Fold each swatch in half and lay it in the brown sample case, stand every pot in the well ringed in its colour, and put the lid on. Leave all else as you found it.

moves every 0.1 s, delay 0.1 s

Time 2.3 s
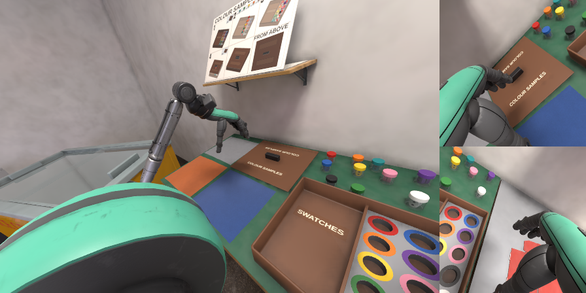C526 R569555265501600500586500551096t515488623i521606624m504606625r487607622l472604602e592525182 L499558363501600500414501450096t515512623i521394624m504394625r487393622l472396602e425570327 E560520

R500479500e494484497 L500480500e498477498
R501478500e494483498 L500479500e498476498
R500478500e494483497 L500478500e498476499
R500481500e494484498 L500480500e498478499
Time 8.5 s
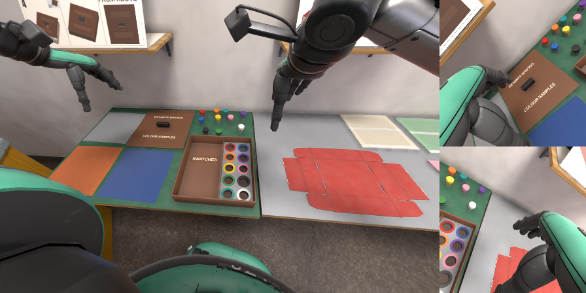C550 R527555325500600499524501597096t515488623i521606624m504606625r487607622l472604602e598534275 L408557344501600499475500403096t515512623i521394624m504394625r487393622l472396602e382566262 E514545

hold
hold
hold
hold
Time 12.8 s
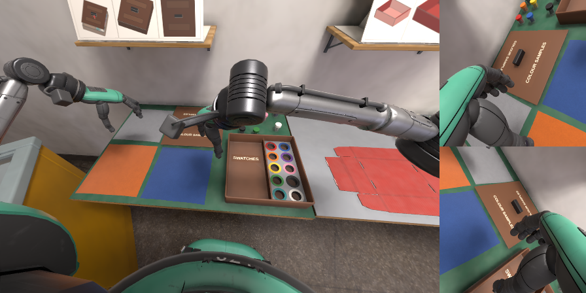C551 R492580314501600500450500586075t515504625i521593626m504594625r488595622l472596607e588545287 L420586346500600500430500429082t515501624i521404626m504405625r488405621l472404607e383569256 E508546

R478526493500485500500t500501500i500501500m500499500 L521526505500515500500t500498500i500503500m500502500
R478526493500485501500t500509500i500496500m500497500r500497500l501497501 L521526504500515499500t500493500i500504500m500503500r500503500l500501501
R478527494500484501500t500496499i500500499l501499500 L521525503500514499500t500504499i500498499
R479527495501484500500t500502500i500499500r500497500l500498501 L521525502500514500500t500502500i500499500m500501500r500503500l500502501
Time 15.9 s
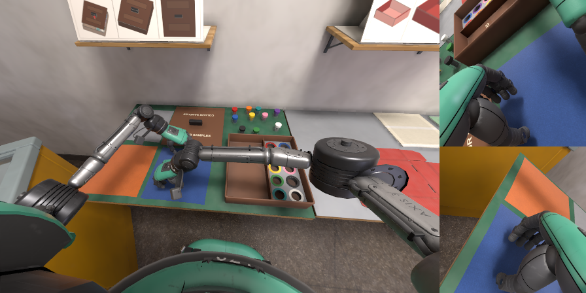C551 R454632307500600500401500510051t515514624i521580625m504580625r488581622l473583609e558566289 L458632348500600500400500510052t515487625i521419626m504419625r488418621l472417609e407584275 E508546

R502507498 L504504499
R502508498 L503505498
R502508499 L502505499
R501508500 L502506499
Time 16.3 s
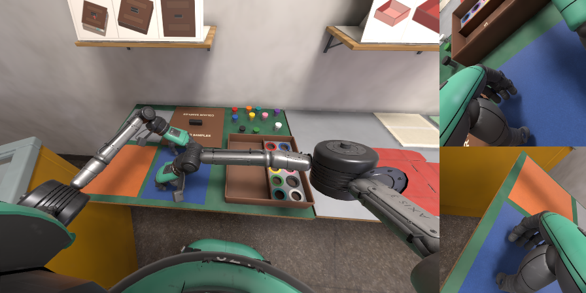C551 R454634306500600500401500510051t515514624i521580625m504580625r488581622l473583609e558567288 L459633347500600500400500510052t515487625i521419626m504419625r488418621l472417609e407585275 E508546

R501508500 L502505500
R501507500 L501505500
R501505499 L500503500
R500503500
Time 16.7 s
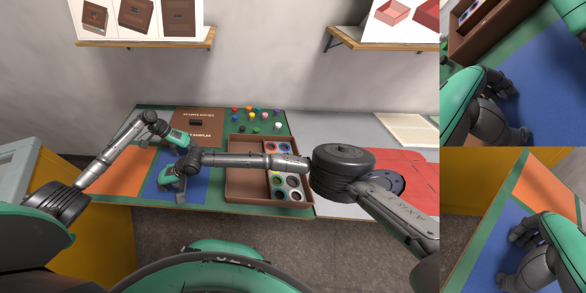C551 R455638306500600500401500510051t515514624i521580625m504580625r488581622l473583609e558568288 L459636347500600500400500510052t515487625i521419626m504419625r488418621l472417609e408585275 E508546

R500501500
L500500500
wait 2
R500500500 L500501500
R500501500 L500502500
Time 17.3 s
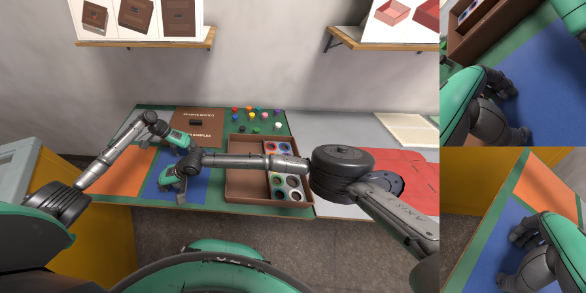C551 R455638306500600500401500510051t515514624i521580625m504580625r488581622l473583609e558569288 L459636347500600500400500510052t515487625i521419626m504419625r488418621l472417609e408586275 E508546

R500502499 L500503499
R500503499 L499503499
R500502500
Li500501500
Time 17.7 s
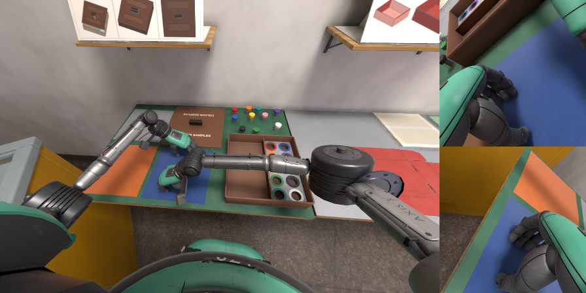C551 R455639306500600500401500510051t515514624i521580625m504580625r488581622l473583609e558569287 L459637348500600500400500510052t515487625i521419626m504420625r488418621l472417609e408586275 E508546

hold
Rt500499500
Rt500501500i500498500m500499500r500498500l500498500 Lt500498500i500502500m500502500r500503500l500502500
Rt500508500i500496500m500498500r500494500l500494500 L500503500t500494500i500503500r500506500l500506500
Rt501518497i500491499m500496499 L500502500t500498500i500502500r500502500l500501500
R500502501t502532492i500484497m500492498r500495500l500496500 Lt500493499i500504500m500502500r500504500l500504500
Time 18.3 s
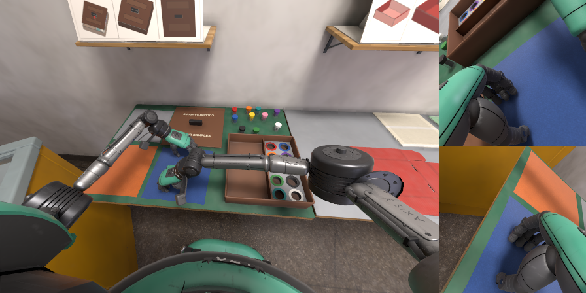C551 R455639306500600500401500510048t515515624i521578625m504579625r488577622l473579609e558569288 L460637348501600500400501510048t515484625i521420626m504421625r488422622l472421609e408586275 E508546

Rt503535489i500482496m500489498r500495500l500496500 Lt501479496i500512499m500506499r500504500l500503500
R500501500t499487503i500505501m500501501r500502500l500502500 Lt503468491i500519497m500510498l500504500
Lt500506501i500503500m500501501r500499500l500498500
Rm500507502l500503500 Lm500497501
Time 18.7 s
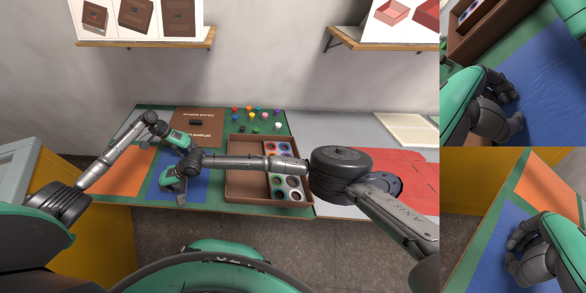C551 R455639306500600500401500510028t516529623i521570624m504573624r488576622l472578609e558569287 L460637347500600500400500510016t517461620i521432624m504428624r488426622l472424609e408586275 E508546

Rt499487501i500508501 Li500490501
Rt500490501i500502501m500501501 Li500491501m500496501
Rt500489500 Lt499504500i500491501
R500500500t500491501 L501500500
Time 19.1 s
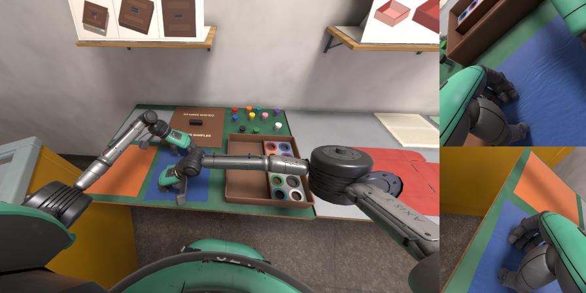C551 R455639306500600500401500510044t515518624i521577626m504576625r488577622l472579609e558569288 L459637348500600500400500510041t515482625i521426625m504425625r488424622l472421609e408586275 E508546

Ri500500499 Li500493501m500497501
Rt500501500 Li501494500
Rt500504500 Lm499498500
Rt500505500m499501500
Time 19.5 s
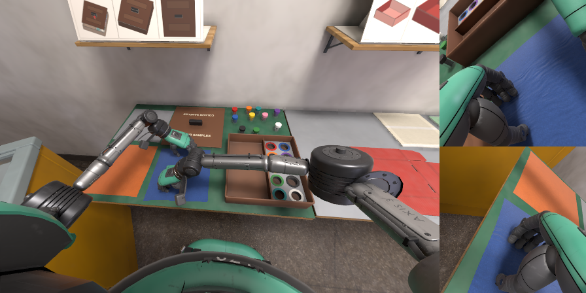C551 R454639306500600500401500510047t515514624i521576625m504576626r488577622l472579609e558569287 L459637348500600500400500510046t515483624i521420626m504424625r488424622l472421609e408586275 E508546

L500501500t500498500i500503500m500501500r500501500l500501500
Rt500503500 L500501500500500499500i500505500
R500502501 L499502500500500498500t500496500m500504500r500503500l500503500
Rt500503500 Li500505500m500503500
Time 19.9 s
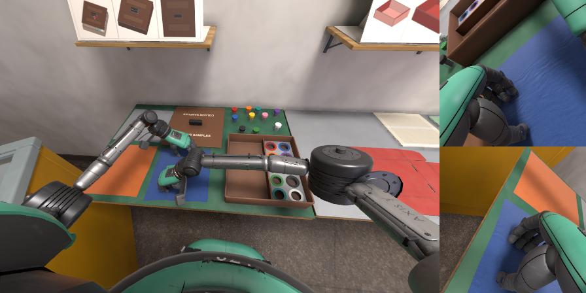C551 R454639306500600500401500510046t515516625i521577625m503577625r488577622l472579609e557569287 L459637348501600500400502510043t515482624i521423625m504425625r488425622l472422609e408586275 E508546

Lt500498500i499501500m500501500r500503500l500503500
Rt500504499 Lt502482497i499508499m500504499r500504500l500505500
Lt501500500i500501500m500501500r500501500l500501500
Rt500505499m501501499 Lt501494499i500503500m500502500r500502500l500502500
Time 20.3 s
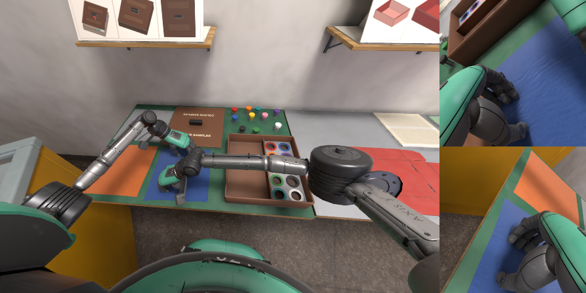C551 R454639306500600500401500510045t515516624i521577625m503576625r488577622l472579609e557569288 L459637348501600500400501510031t515475624i521428625m504429625r488429622l472427609e408586275 E508546

Rm501501500 Lt501490498i500508499m500505500r500505500l500505500
L500501500t501487497m500505499
R500501500 Lt500493499i500506499r500505500l500505500
Rt500502500 Lt499513503i500494501m500495501r500494500l500494500
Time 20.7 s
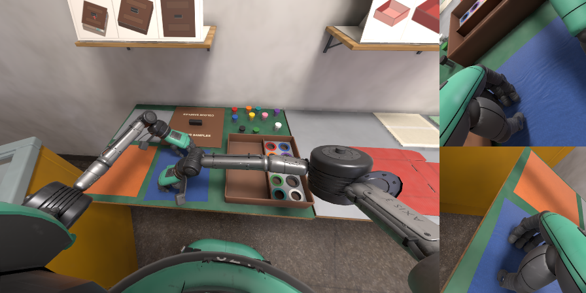C551 R454639306500600500401500510043t515518624i521577625m504577625r488577622l472579609e557569287 L459637347502600500401502510016t516464622i521433625m504433624r488433622l472431609e408586275 E508546

Rm500499500 Lt499516503i500492501m500494501
Li500492501
Lt499509500i500494500
Rt500501501m499499501 Lt499507500
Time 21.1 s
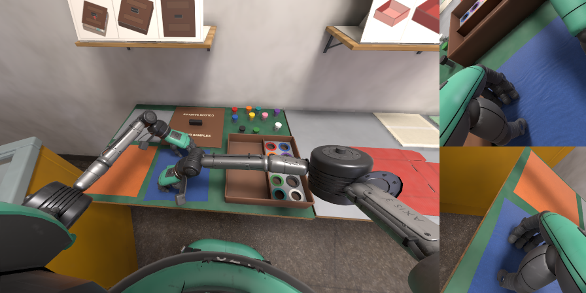C551 R454639306500600500401500510043t515518624i521577625m504577625r488577622l472579609e557569288 L459637348502600500401502510032t515475624i521427625m504428625r488427622l472425609e408586275 E508546

R500500500 L500500500t499507500
Lt499507501
Lt500505501i500500501
Lt500502501i500502500
Li500503500
R500500501t500501499i500498500m501499499r500499500l500499500 L499499501t500502500i500501499m500498500r500498500l500498500
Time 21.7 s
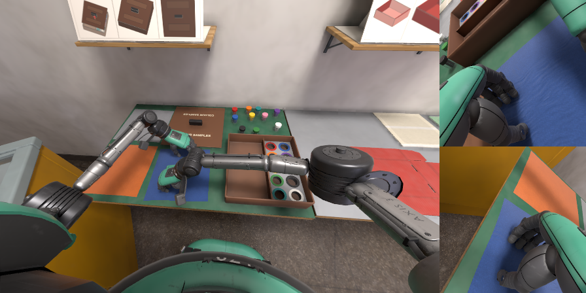C551 R454639306500600500401500510043t515518625i521577625m503576626r488577622l472579609e557569287 L459637347502600500401502510040t515481624i521425625m504428625r488427622l472425609e408586275 E508546

R500498501 L499497501
R500496500i500499500 L500496500i500499500m500498500
R500496499500499500500t500499500 L501496500500499500500t500499500
R501497499500498500500t500497500i500503500m500503500r500502500l500502500 L500497499500498500500t501500500i500497500m500497500r500497500l500497500
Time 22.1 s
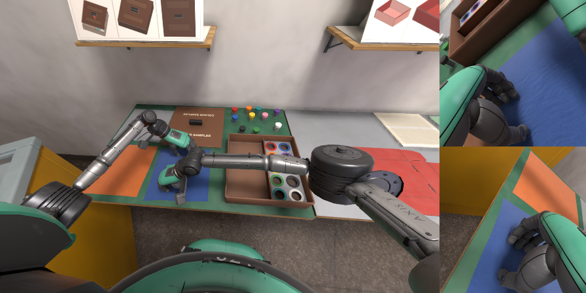C551 R455638306500600500401500510040t515519624i521575625m504575625r488576622l472578609e558569287 L459636347502600500401502510043t514483624i521426625m504426625r488425622l472423609e408586275 E508546

R501498500500497500500 L499498500500497500500i500497500
R501498500500497501500t500495500i500504500m500504500r500504500l500504500 L498498500500497500500t500503500i500495500m500496500r500495500l500495500
R502499500500497501500 L498499500500497500500t500503500m500497500
R503499500500497500500t500495500i500504500m500504500r500504500l500504500 L498499500500497500500t500505500i500496500m500496500r500496500l500496500
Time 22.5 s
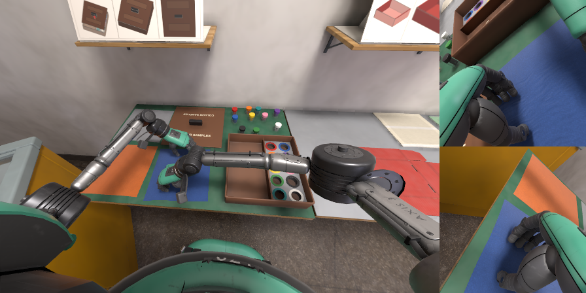C551 R455637306500600500400500507047t515516624i521578625m504578625r488578622l472580609e558568288 L459635347502600500400502506046t515484624i521422625m504422625r488422622l472420609e407586274 E508546

R504499500500497500500l500503500 L498499500500497500500m500497500
R503499500500497500500t500496500i500504500m500504500r500504500l500504500 L498499500t500504500i500497500m500496500r500497500l500497500
R503500500 L498500500500498500500t500503500i500497500m500497500r500497500l501497500
R502500500500498500500
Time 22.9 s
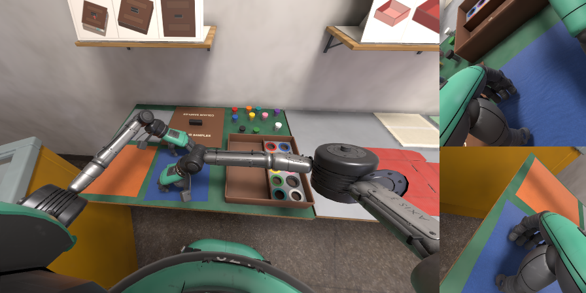C551 R456637306500600500400500502057t515511624i521583625m504583625r488583622l472586609e559568288 L458635348502600500400502503056t515489624i521418625m504417625r488417622l472415609e406586273 E508546

R502500500 L499500500500499500500
Lm500499500
hold
hold
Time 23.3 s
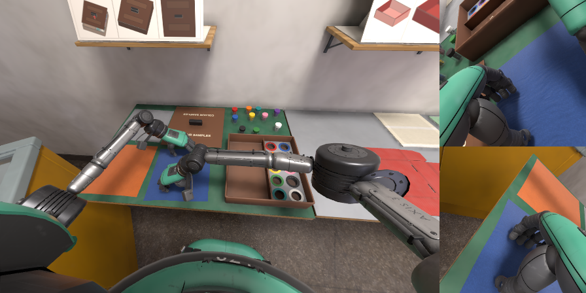C551 R457637306500600500400500501059t515510624i521584625m504584625r488584622l472587609e560568288 L458635348502600500400502501059t515490624i521416625m504416625r488416622l473413609e406586272 E508546

hold
hold
R499500499
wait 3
R500501500 L500501500
R500502500 L500502500
R500504500 L500504499
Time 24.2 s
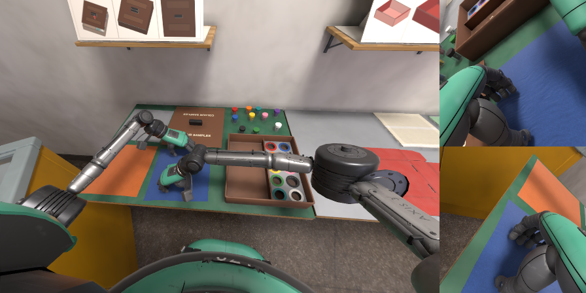C551 R457637306500600500400500501059t515510624i521584625m504584625r488584622l472587609e559568288 L458635348502600500400502501059t515490624i521416625m504416625r488416622l473413609e406586272 E508546

R500504500 L500504499
R501504500 L501504499
R501503500 L501504500
hold
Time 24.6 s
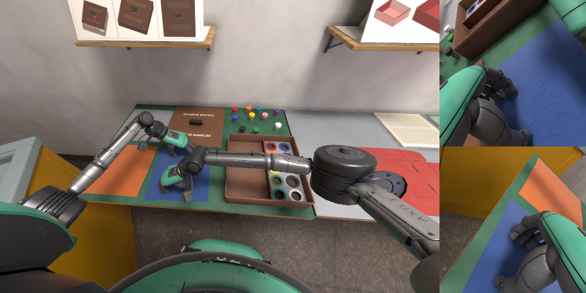C551 R457639306499600500400499501059t515510624i521584625m504584625r488584622l472587609e559569287 L458637347502600500400502501059t515490624i521416625m504416625r488416622l473413609e406586272 E508546

hold
Rt500499500
Rt500506500i500494500m500495500r500495500l500495500 Lt500495500i500505500m500505500r500505500l500504500
hold
Rr500495500l500496500 Li500505500r500505500l500504500
